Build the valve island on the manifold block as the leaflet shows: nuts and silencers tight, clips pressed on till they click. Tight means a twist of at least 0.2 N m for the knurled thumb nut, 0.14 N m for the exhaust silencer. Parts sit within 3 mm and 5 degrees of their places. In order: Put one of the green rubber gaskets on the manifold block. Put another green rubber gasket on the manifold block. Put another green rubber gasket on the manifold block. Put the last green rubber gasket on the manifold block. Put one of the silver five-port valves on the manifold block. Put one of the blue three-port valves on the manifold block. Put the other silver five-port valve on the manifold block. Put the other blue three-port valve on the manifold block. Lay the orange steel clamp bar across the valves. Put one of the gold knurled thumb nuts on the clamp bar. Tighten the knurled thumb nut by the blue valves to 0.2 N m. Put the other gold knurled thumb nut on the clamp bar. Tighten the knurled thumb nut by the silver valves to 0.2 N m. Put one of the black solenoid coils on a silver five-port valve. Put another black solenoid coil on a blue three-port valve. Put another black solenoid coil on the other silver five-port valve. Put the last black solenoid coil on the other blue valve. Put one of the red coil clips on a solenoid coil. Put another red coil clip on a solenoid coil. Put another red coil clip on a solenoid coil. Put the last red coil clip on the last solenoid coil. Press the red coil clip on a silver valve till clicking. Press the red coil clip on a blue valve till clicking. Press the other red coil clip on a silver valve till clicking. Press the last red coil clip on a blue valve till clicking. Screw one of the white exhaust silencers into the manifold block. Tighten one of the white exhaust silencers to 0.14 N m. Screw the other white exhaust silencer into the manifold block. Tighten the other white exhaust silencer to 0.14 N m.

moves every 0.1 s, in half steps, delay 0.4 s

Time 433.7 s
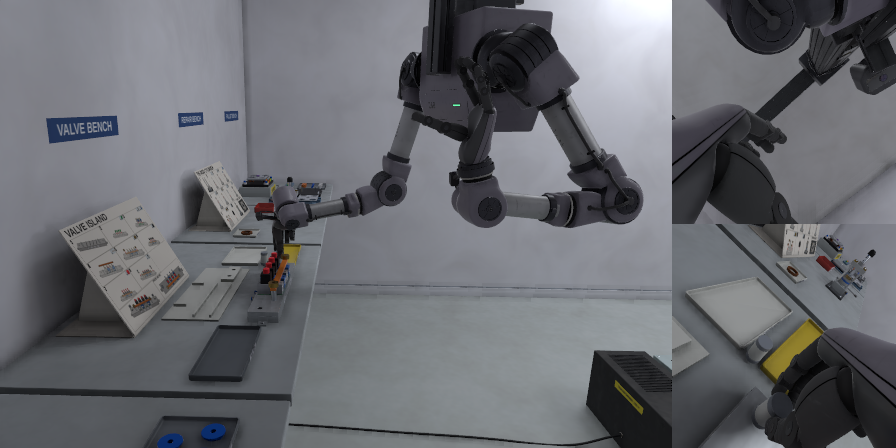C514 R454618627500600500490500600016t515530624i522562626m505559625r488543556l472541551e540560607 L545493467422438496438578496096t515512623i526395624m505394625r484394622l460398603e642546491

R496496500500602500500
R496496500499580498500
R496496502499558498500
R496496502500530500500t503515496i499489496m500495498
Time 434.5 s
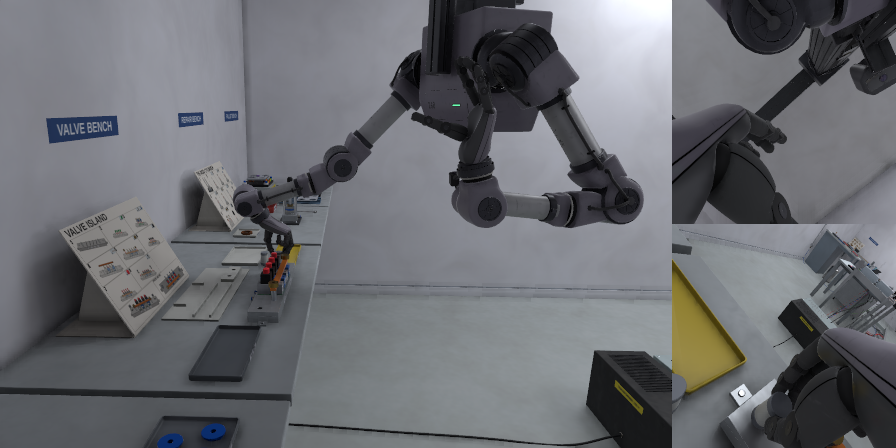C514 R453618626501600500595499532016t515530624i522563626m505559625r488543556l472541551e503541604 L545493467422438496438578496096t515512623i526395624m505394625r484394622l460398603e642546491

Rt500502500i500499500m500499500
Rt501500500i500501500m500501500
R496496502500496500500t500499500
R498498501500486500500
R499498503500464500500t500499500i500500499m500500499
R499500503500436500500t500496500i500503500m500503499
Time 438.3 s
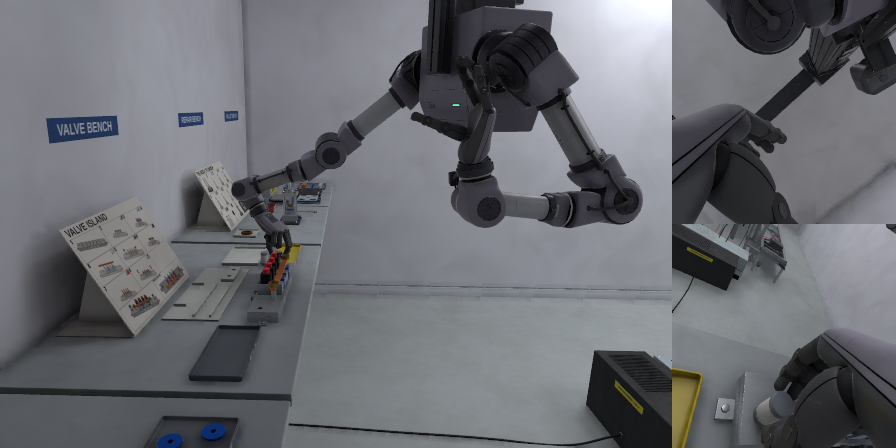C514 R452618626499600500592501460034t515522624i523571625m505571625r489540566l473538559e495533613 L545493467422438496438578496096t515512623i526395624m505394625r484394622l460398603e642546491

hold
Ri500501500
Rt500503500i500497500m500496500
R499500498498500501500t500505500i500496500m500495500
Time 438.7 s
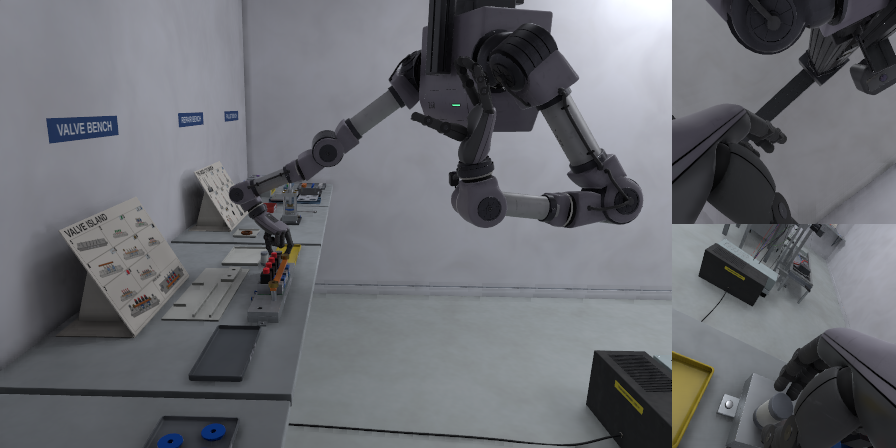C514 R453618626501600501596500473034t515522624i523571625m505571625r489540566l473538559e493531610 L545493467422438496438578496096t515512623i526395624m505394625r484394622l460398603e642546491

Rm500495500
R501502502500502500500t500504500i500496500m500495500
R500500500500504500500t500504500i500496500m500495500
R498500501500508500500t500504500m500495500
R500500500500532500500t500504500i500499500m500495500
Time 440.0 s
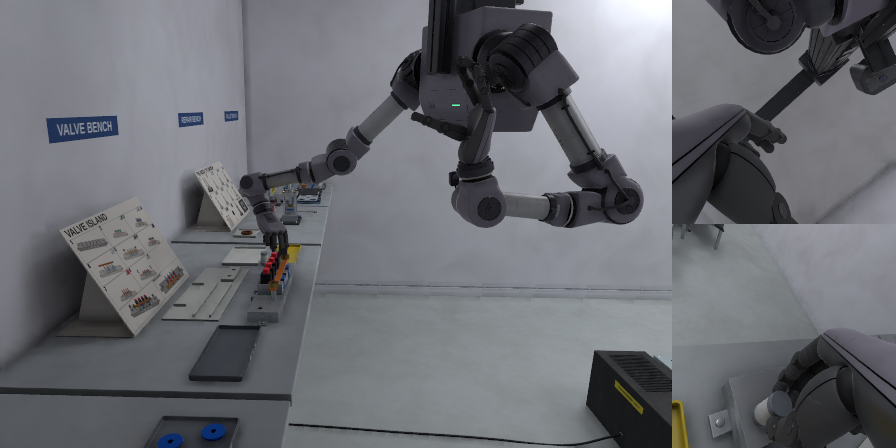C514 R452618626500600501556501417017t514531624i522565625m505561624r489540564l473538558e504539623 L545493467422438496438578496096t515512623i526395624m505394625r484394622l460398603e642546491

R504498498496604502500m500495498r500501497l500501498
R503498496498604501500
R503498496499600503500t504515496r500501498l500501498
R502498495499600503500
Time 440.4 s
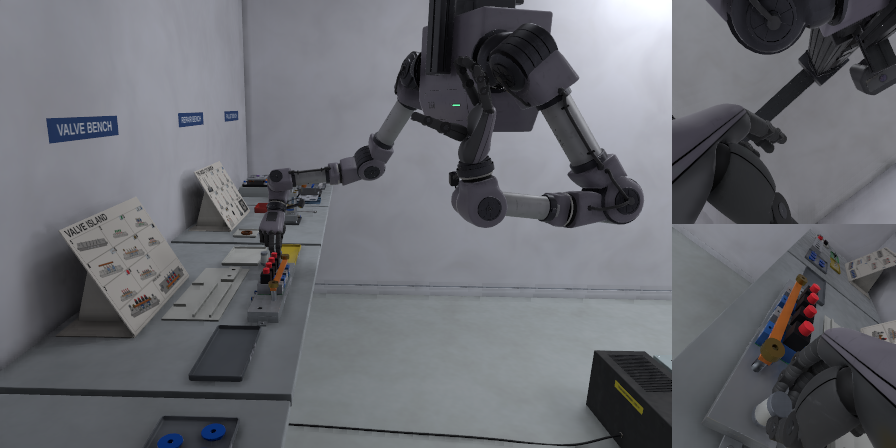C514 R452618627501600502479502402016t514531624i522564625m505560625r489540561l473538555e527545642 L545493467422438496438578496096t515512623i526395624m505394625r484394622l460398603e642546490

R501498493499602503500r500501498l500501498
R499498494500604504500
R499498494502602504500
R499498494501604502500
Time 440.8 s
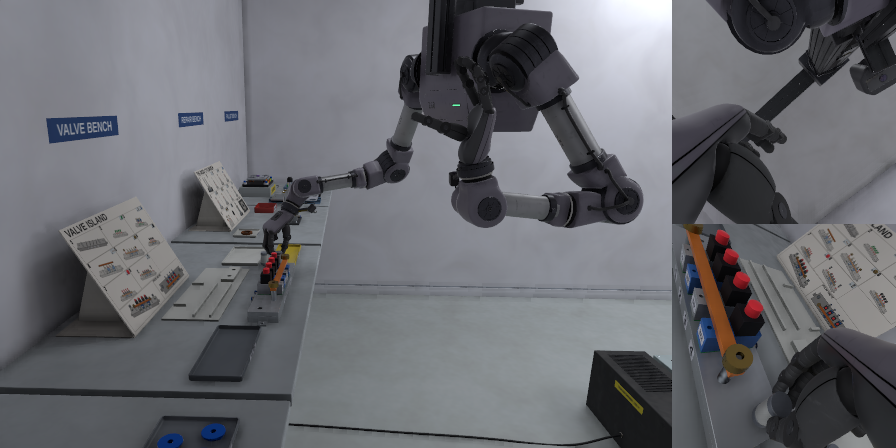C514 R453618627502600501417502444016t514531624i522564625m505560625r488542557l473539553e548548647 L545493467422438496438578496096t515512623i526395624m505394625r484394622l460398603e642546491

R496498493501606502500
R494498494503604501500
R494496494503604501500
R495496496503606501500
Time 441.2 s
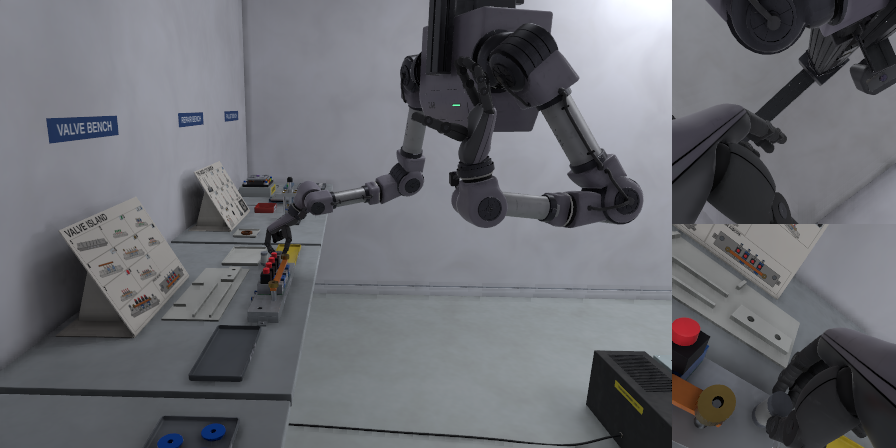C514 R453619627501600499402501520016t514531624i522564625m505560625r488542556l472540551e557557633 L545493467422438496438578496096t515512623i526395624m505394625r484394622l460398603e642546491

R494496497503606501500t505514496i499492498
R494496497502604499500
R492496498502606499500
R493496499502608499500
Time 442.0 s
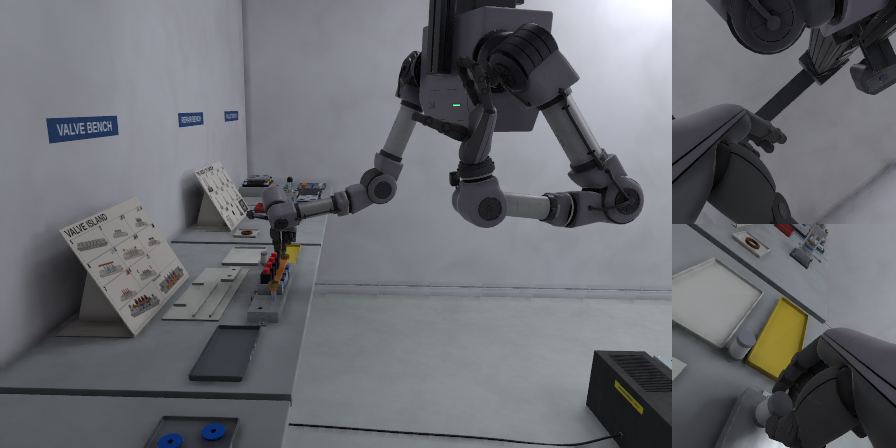C514 R454619626500600499522501597016t515531624i522564625m505560625r488542556l472540551e531558604 L545493467422438496438578496096t515512623i526395624m505394625r484394622l460398603e642546491

R496494505501570497500
R497494504500542500500
hold
hold
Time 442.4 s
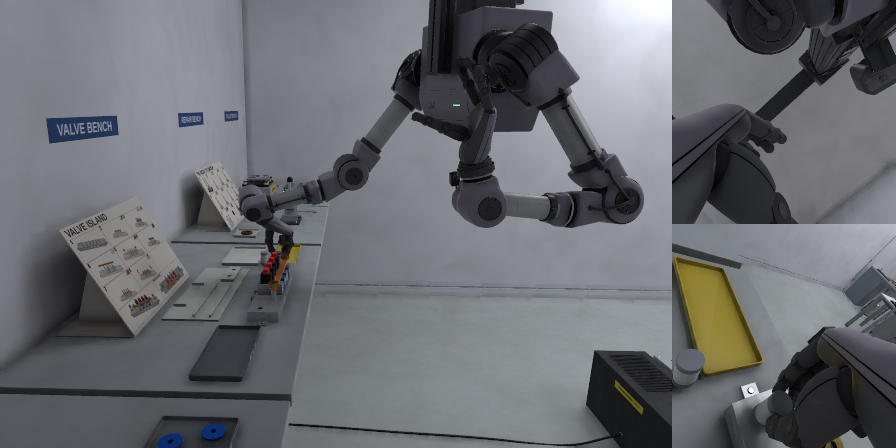C514 R453619626499600500584501554016t515531624i522565625m505560625r488542556l472540551e511547602 L545493467422438496438578496096t515512623i526395624m505394625r484394622l460398603e642546491

R497496504t503512497i499493498m500497499
Rt501505498i500497499m500499499
R497496504500498500500t500499500i500501500m500501500
R497496504500492500500
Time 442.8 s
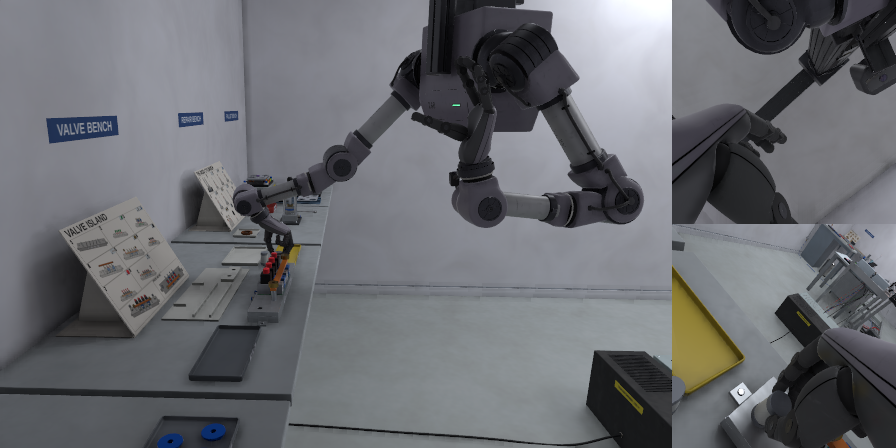C514 R453619626500600500595500531016t515531624i522565625m505560625r488542556l472540551e503541604 L545493467422438496438578496096t515512623i526395624m505394625r484394622l460398603e642546491

R497496504500468500500i500501500m500501500
R499498503500440500500t500499500
R499500503501418502500t500498500i500502500m500501499
R498500501501404502500t500494500i501505500m500507499r500499502l500499502
R500500500500398500500t500494500i501506500m500509499r500499505l500499504
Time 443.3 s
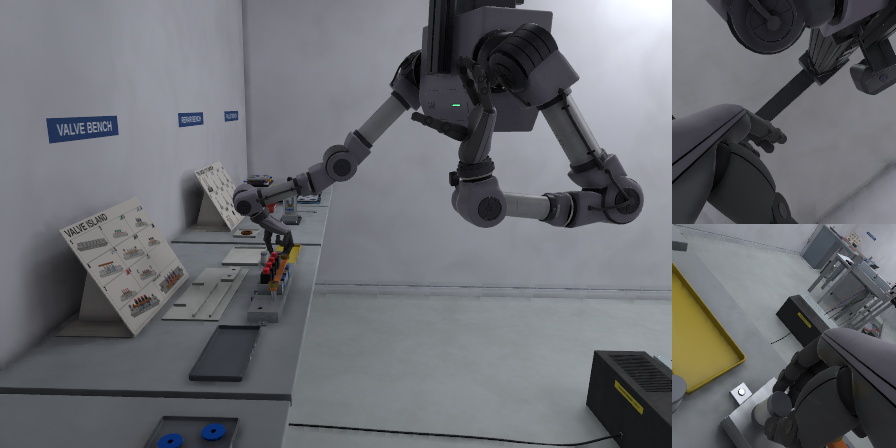C514 R453618626500600500594500533020t515529624i522566626m505561625r488542556l472540551e503541604 L545493467422438496438578496096t515512623i526395624m505394625r484394622l460398603e642546491

R500500500500396500500i500503500m500509500r500497506l501498505
R502502499501396502500m500503501r500498506l500499505
R502502499501396502500i500499500r500499505l500499504
R502502499501396502500l500500503
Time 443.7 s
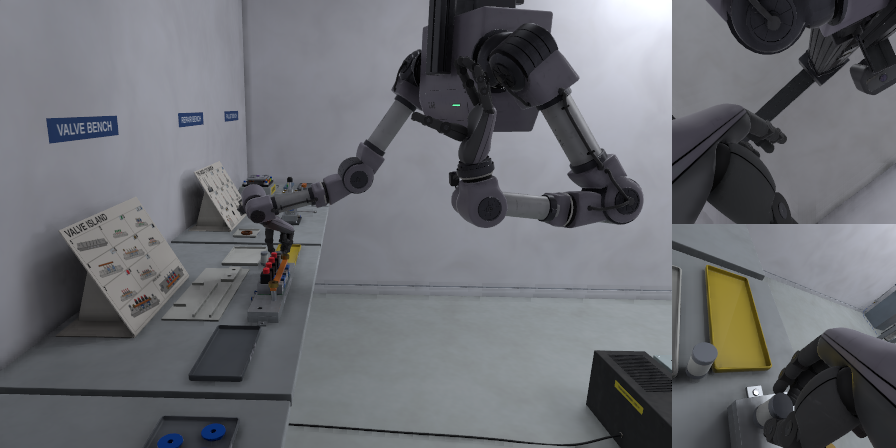C514 R453618626500600499560501580025t515527624i522569626m505565625r488542556l472540551e517551602 L545493467422438496438578496096t515512623i526395624m505394625r484394622l460398603e642546491

R500502500499394503500r500501502
R501502502498394501500r500500501l500500501
R500500500498396501500r500500501
R500500500496396502500
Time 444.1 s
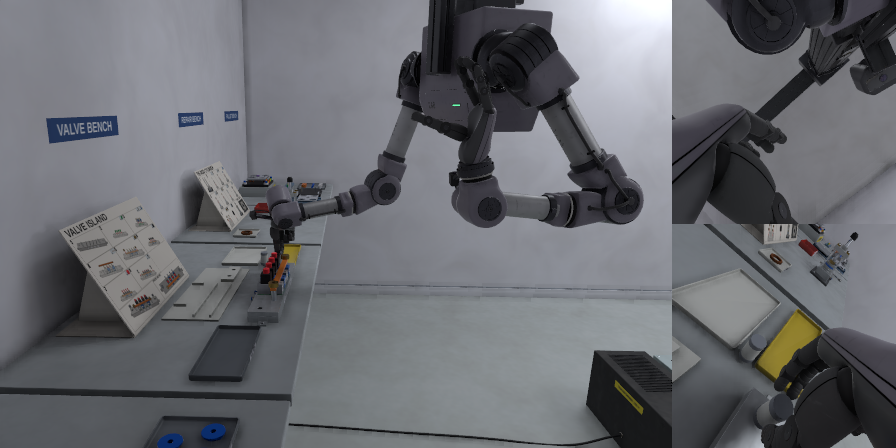C514 R453618626501600500485500599034t515523624i523572626m505572625r489540564l473538558e537560606 L545493467422438496438578496096t515512623i526395624m505394625r484394622l460398603e642546491

R500500500496396502500
R500500500496394502500
R500500500496394502500
R498500501496396500500
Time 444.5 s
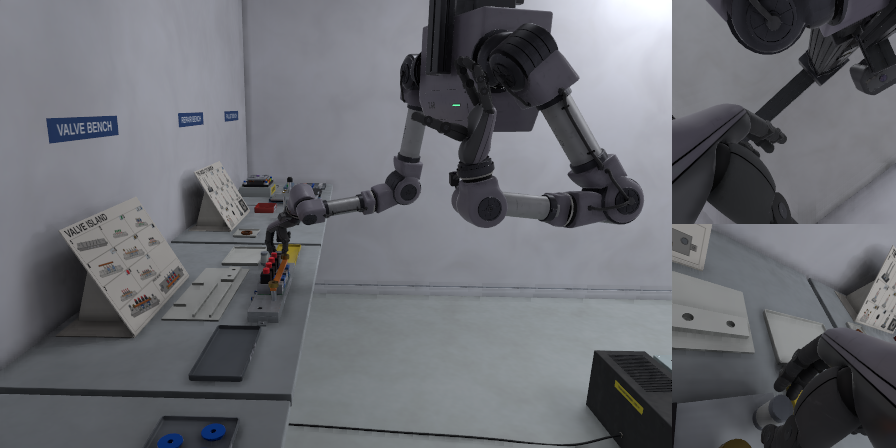C514 R453618626501600501418501558034t515522624i523571626m505571625r489540566l473538559e554561619 L545493467422438496438578496096t515512623i526395624m505394625r484394622l460398603e642546491

R499500503497398499500
R498498501497400499500
R500498500496396497500
R497496499496396497500
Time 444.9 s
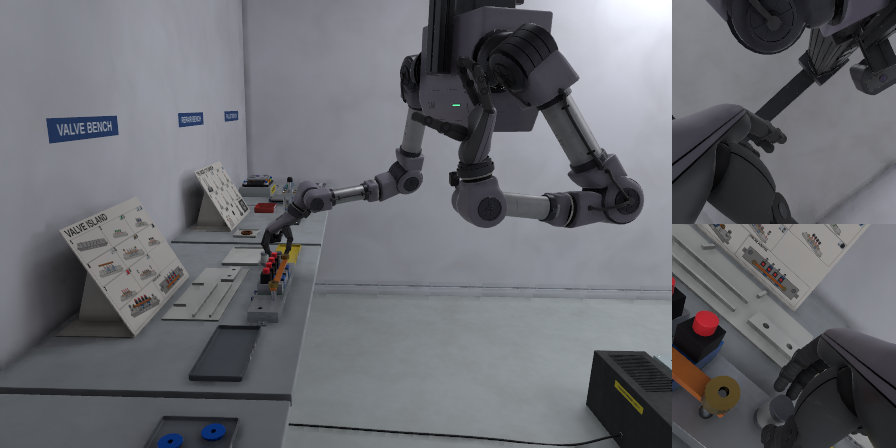C514 R453618626500600501402500482034t515522624i523571626m505571625r489540566l473538559e556554638 L545493467422438496438578496096t515512623i526395624m505394625r484394622l460398603e642546491

R497496499496396497500
R499498498496394497500
R499498498498394496500
R498498496498396496500
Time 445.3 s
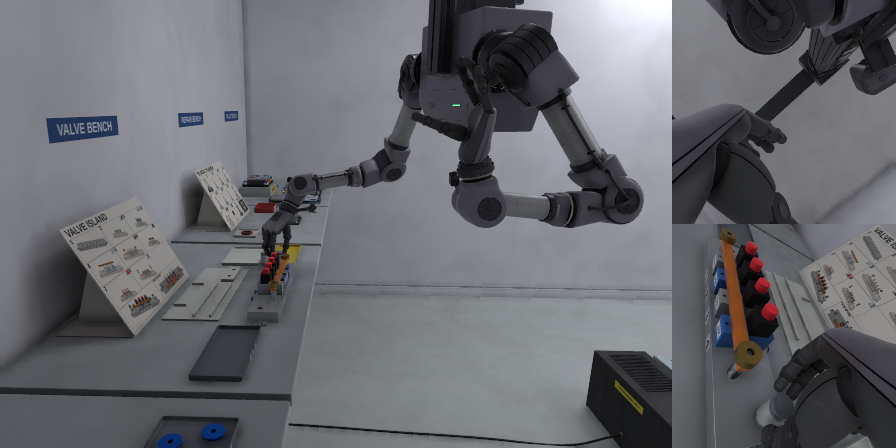C514 R453619626500600502443502418034t515522624i523571626m505571625r489540566l473538559e542547648 L545493467422438496438578496096t515512623i526395624m505394625r484394622l460398603e642546491

R498498496498394496500
R500496496501394497500
R502496495503396496500
R502496495503412496500
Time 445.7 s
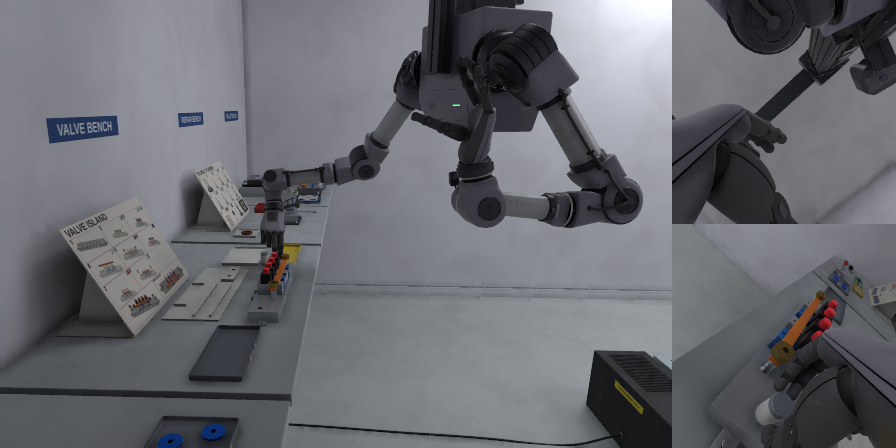C514 R453619627499600501519501402034t515522624i523571626m505571625r489540566l473538559e520544637 L545493467422438496438578496096t515512623i526395624m505394625r484394622l460398603e642546491

R502496495501434497500
R504498498501462497500
R503500496504486498500
R499498498502498499500
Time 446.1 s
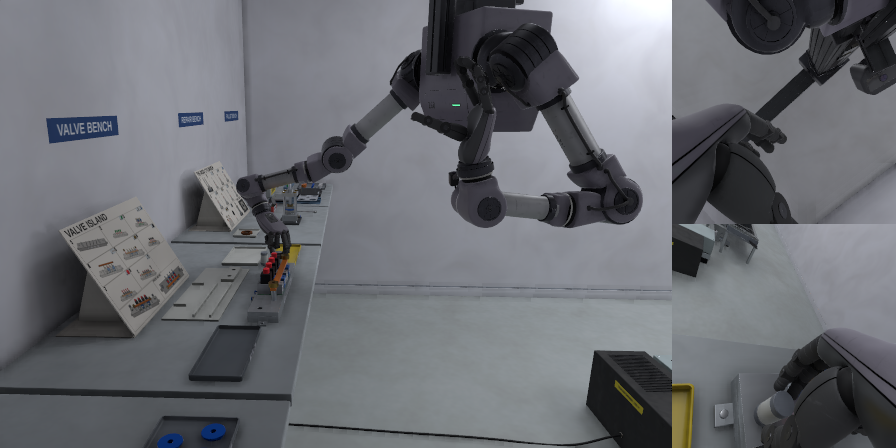C514 R453619627499600499583501445034t515522624i523571626m505571625r489540566l473538559e498535617 L545493467422438496438578496096t515512623i526395624m505394625r484394622l460398603e642546491

R502500499
hold
Rt500501500i500498500m500498500
Rt500505500i499494500m500495500
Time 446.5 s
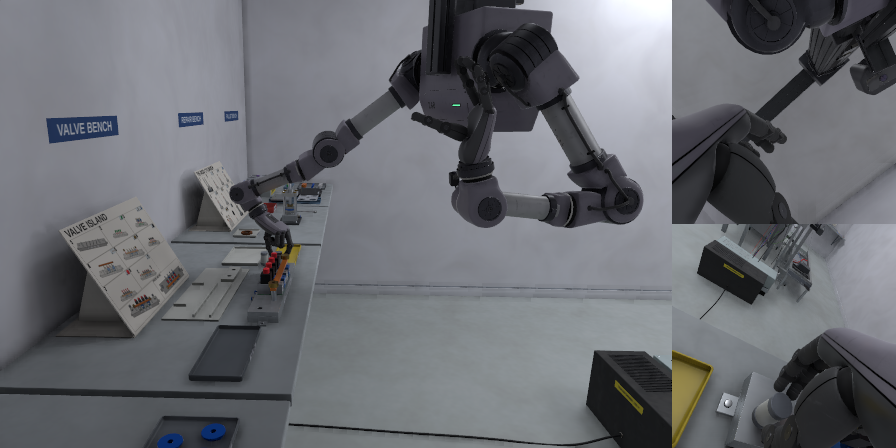C514 R453618626500600500596500474034t515522624i523571626m505571625r489540566l473538559e494532610 L545493467422438496438578496096t515512623i526395624m505394625r484394622l460398603e642546491

Rm500495500
Rt500505500i499494500m500495500
R500500500502502499500t500504500i499494500m500495500
Rt500504500i500496500m500495500
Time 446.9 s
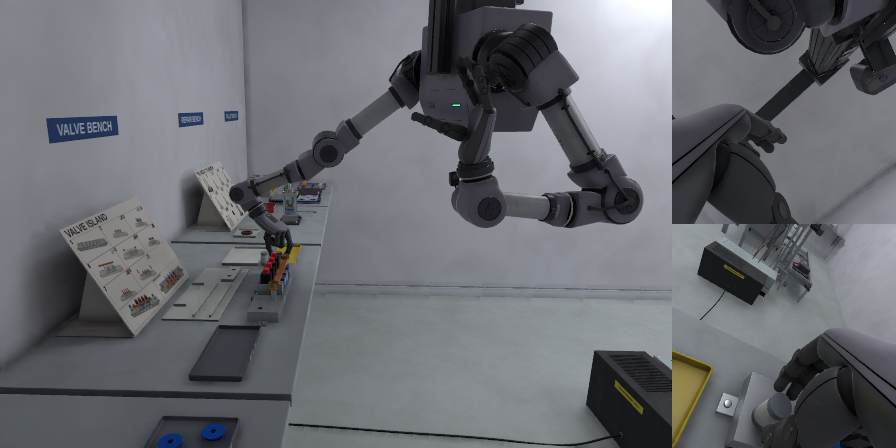C514 R453618626500600499596500473034t515523624i523571626m505571625r489540566l473538559e494531610 L545493467422438496438578496096t515512623i526395624m505394625r484394622l460398603e642546491

R500500500501506502500t500499500i500500499m500495500
R501500502501530502500m500495500
R501500502500558500500t500506499i499493499m500498499
R497500504500584500500t501514497i499491499m500497498r500500497l500500498
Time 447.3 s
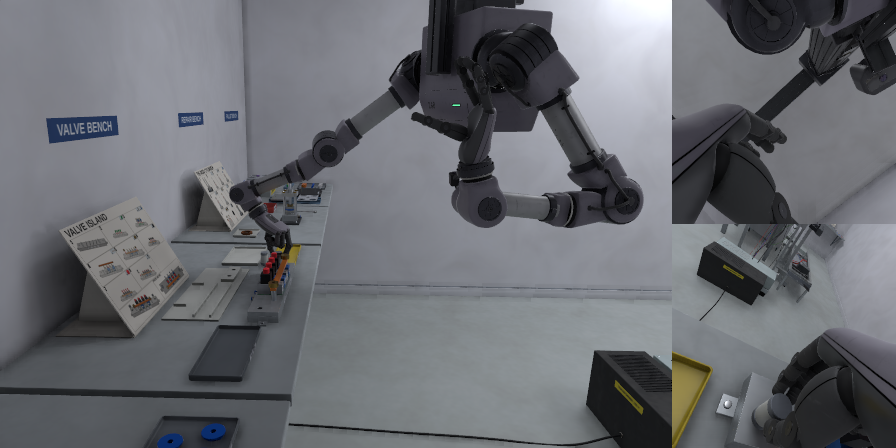C514 R453618626501600500596500473022t515528624i522564626m505565625r489540566l473538559e493531610 L545493467422438496438578496096t515512623i526395624m505394625r484394622l460398603e642546491

R499502503501602502500t502518495i499489497m500493496
R499500503499608503500t502515495i499489496r500500497l500500497
R501500502496610502500i499489496r500500497
R501498502496608502500t503514496r500500497l500500498
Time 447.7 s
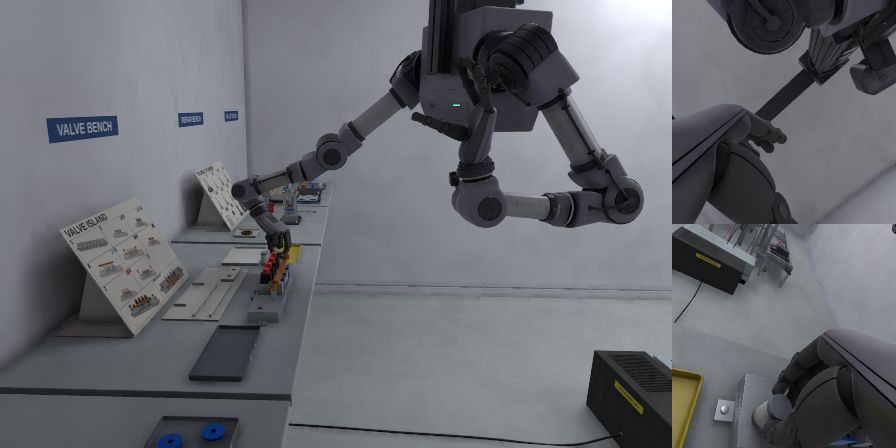C514 R453618626500600501588500452020t515527625i522564625m505561626r489540566l473538559e497534614 L545493467422438496438578496096t515512623i526395624m505394625r484394622l460398603e642546491

R501498502498608501500r500500497l500500498
R500498500499608503500
R500498500499610503500t504515496r500501497l500500498
R501498502497606504500
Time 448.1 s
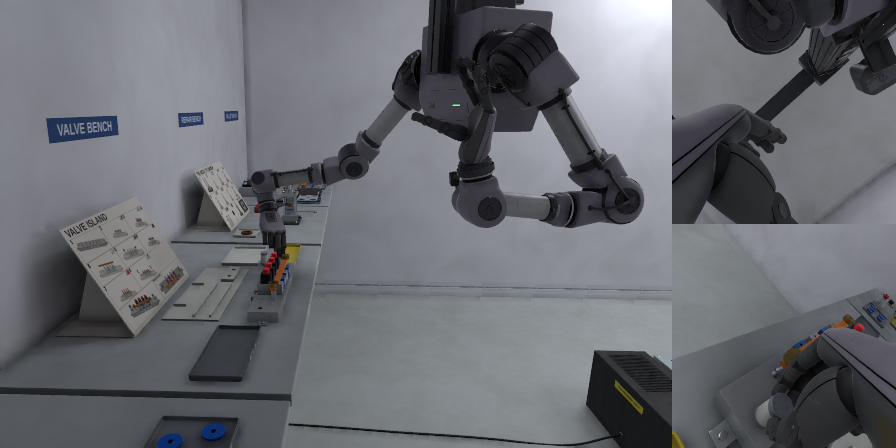C514 R453618626501600502527502404017t513530624i522563626m505561625r489540562l473538556e516544634 L545493467422438496438578496096t515512623i526395624m505394625r484394622l460398603e642546491

R500498500498604505500r500501498l500501498
R500498500500600504500
R501498497499600503500r500501499l500501498
R499498498501600502500
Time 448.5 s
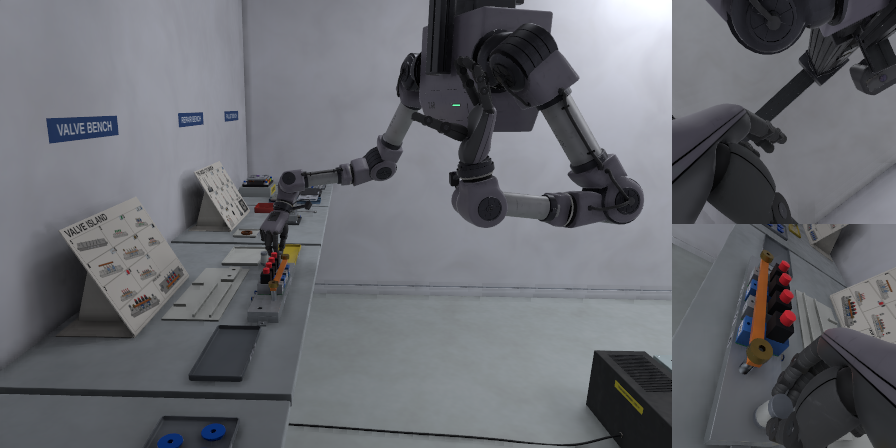C514 R453618626502600502449503414017t513530624i522563625m505561625r489540559l473538554e539547647 L545493467422438496438578496096t515512623i526395624m505394625r484394622l460398603e642546491

R499498498502606504500
R499498498502596504500t504515496i499489497r500501499l500501499
R499498498504578503500
R499496498503552501500
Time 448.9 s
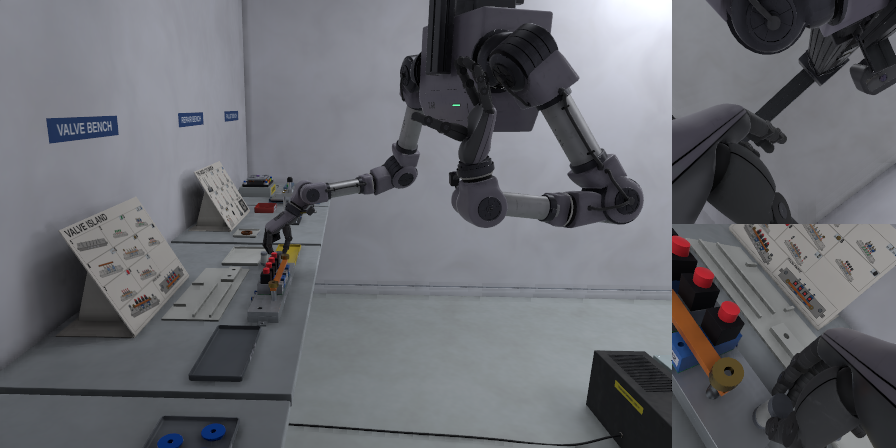C514 R453618626502600500404502473017t514530624i522563626m505561625r488541557l473539552e554553641 L545493467422438496438578496096t515512623i526395624m505394625r484394622l460398603e642546491

R498496496503522501500
hold
hold
hold
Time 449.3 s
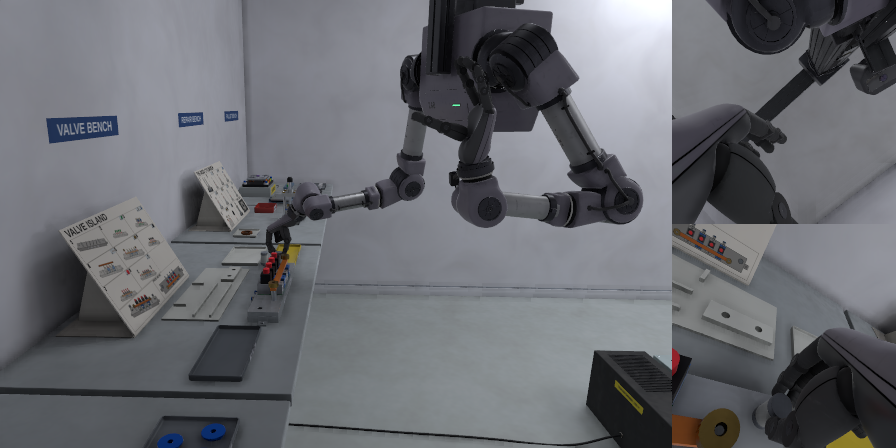C514 R453618627501600500409501542017t515530624i522563626m505561625r488543556l472540551e556559624 L545493467422438496438578496096t515512623i526395624m505394625r484394622l460398603e642546491

Rt501507498i499494498m500497499
R497498499t500501500i500499500m500499500
Rt500499500i500501500m500501500
R499498498498496501500
R499498498500484500500t501500500i500501500m500501500
R499498498500472500500t501499500i500501500m500501500
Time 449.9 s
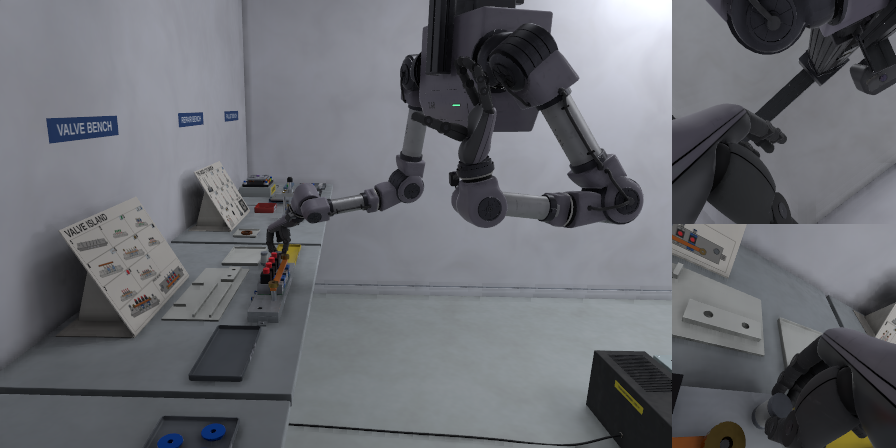C514 R453618626501600501414500551018t514530624i522564626m505561625r488543556l472540551e555560622 L545493467422438496438578496096t515512623i526395624m505394625r484394622l460398603e642546491

R499500498500470500500t500495499i500505499m500505499
R501500502500472500500t500492499i501507499m500509499r500498505l500499504
Rt500494500r500497506
R499500503500496500500t500498500i500502500m500504500r500497507l500499504
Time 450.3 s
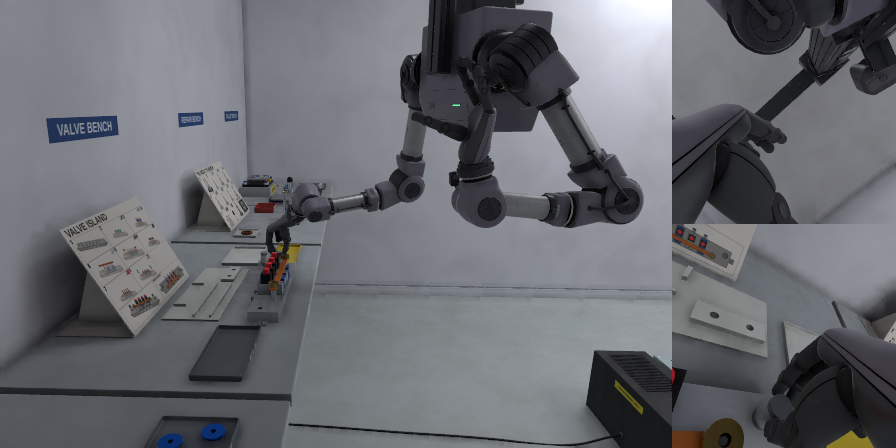C514 R453618626500600501410500543022t515528625i522565626m505563626r488543556l472540551e556560623 L545493467422438496438578496096t515512623i526395624m505394625r484394622l460398603e642546491

Rr500499506l500499505
Rt500502500
Ri500499500m500499500l500499504
R502500499498500501500t500504500i500495500m500496500
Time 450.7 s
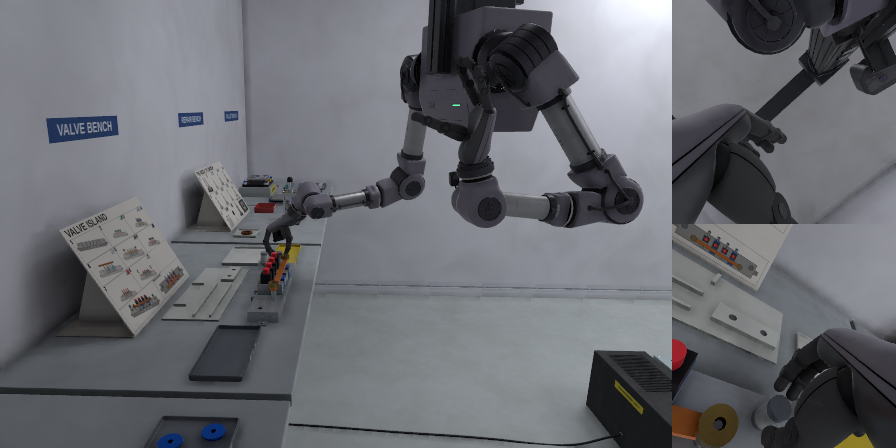C514 R453618626500600501404500529036t515521624i523572625m505572625r489540561l473539554e557559627 L545493467422438496438578496096t515512623i526395624m505394625r484394622l460398603e642546491

R503500501497498499500r500500501
Rt500504500i500495500m500496500
R500500500500500500500t500503500i500495500m500496500
Rt500503500i500495500m500496500
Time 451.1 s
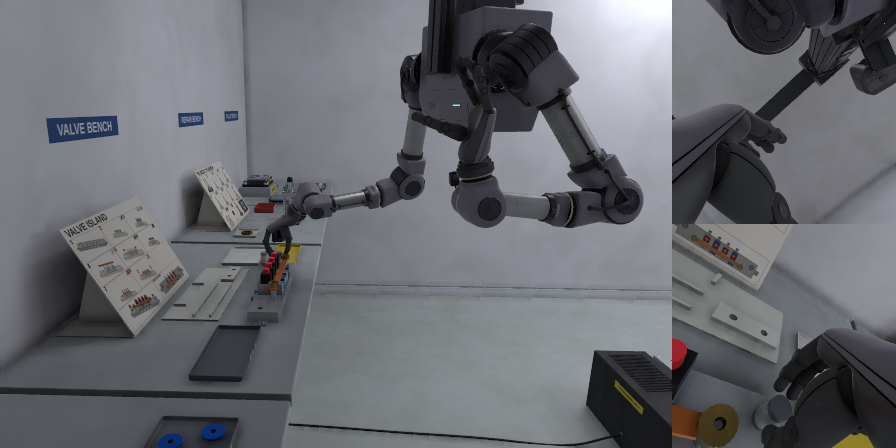C514 R453618626500600501404500529033t515523624i523571625m505571625r489540565l473538559e557559628 L545493467422438496438578496096t515512623i526395624m505394625r484394622l460398603e642546491

R500500500t500503501i499495500m500496501
Rt500503500i500500499m500496500
Rt500499500i500500499m500495500
Rm500494500
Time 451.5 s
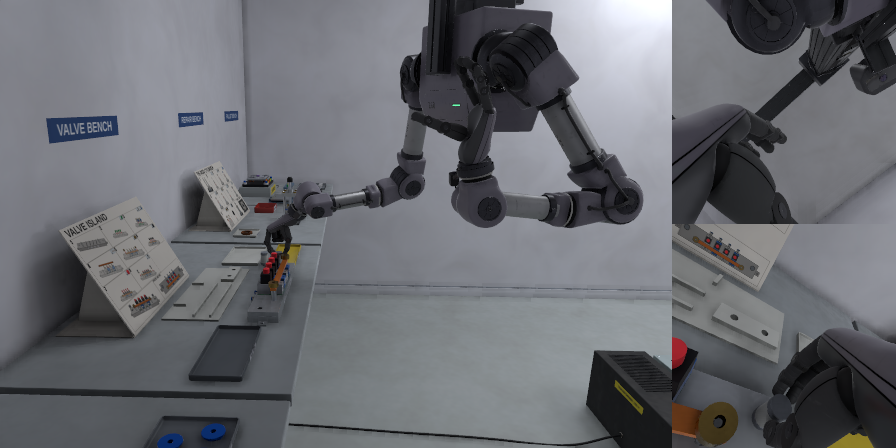C514 R453618626500600500404500528023t515527624i522565626m505566625r489540566l473537560e557558628 L545493467422438496438578496096t515512623i526395624m505394625r484394622l460398603e642546491

R500500500500504500500t501511497i499492498m500496498r500500499l500500499
R500502500500520500500t502520494i499489497m500492495r500500497l500500497
R502502499500536500500i499490498m500493496
R500500500500546500500t502520494i499489497m500491496r500500497
